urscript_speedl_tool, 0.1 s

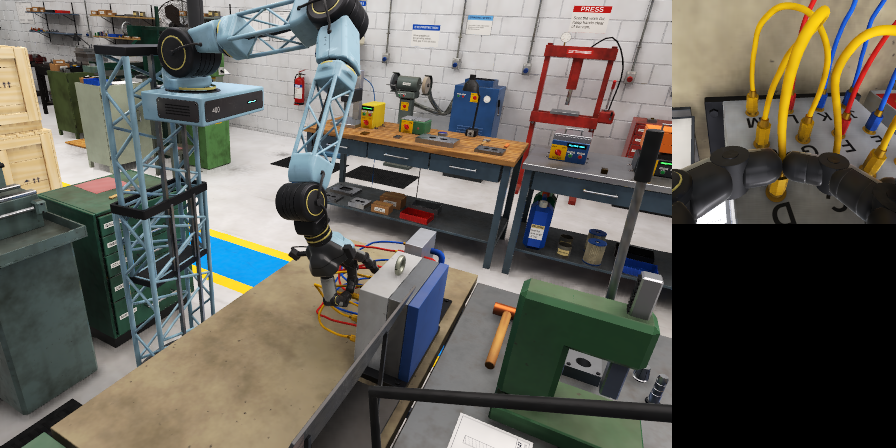R 61 576 907, 42 89 15, 37 -32 87, 0, tips 0 -14 159, 30 101 174, 0 9 161, -30 95 176. Base. Camera 746, 2 40 92, 100 -5 0

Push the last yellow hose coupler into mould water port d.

speedl(in_tool([-0.024, 0.000, 0.006, 0.00, 0.00, 0.00]), a=5)
rq_move(254)
set_thumb([0.000, 0.000, 0.000])
set_index([0.000, 0.000, 0.000])
set_middle([0.000, 0.000, 0.000])
set_ring([0.000, 0.000, 0.000])
set_base([0.000, 0.000, 0.00])
